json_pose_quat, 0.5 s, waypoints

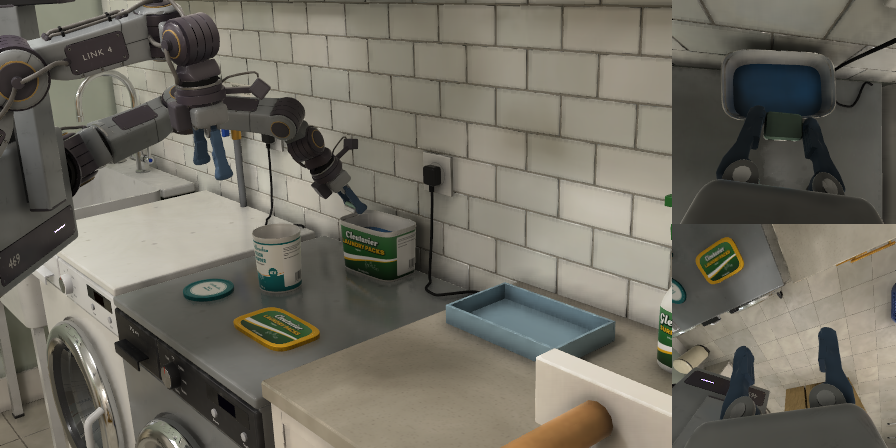R 413 -94 404, 3 10 -99, 59 -80 -7, 72. L 541 488 167, 48 32 -82, 54 -84 -1, 40. Base. Camera 757 -1234 678, -14 94 -30, 99 13 -6
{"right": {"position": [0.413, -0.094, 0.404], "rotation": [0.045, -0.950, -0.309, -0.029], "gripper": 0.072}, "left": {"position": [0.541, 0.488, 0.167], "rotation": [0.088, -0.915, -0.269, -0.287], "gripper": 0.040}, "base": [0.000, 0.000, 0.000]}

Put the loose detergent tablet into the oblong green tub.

{"left": {"position": [0.581, 0.527, 0.105], "rotation": [0.086, -0.912, -0.277, -0.289], "gripper": 0.034}}
